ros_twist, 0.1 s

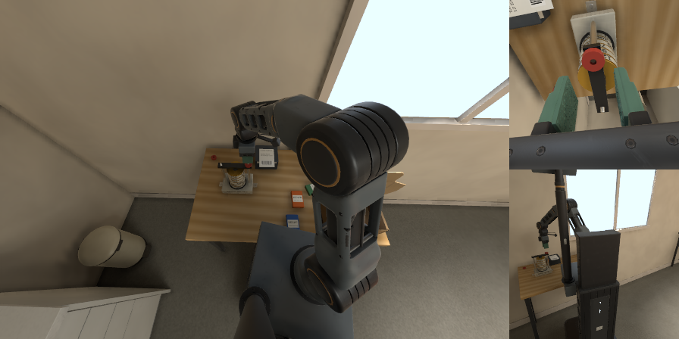R 389 298 258, 0 0 -100, -97 -23 0, 42. Base. Head 13 58. Camera 7 182 782, 52 12 -85, 23 -97 0

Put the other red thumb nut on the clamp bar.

twist: {linear: {x: 0.003, y: -0.005, z: 0.008}, angular: {x: 0.00, y: 0.00, z: 0.00}}
gripper: {position: 0.042}
cmd_vel: {linear: {x: 0.000, y: 0.000}, angular: {z: 0.00}}
head: {pan: 0.00, tilt: 0.00}
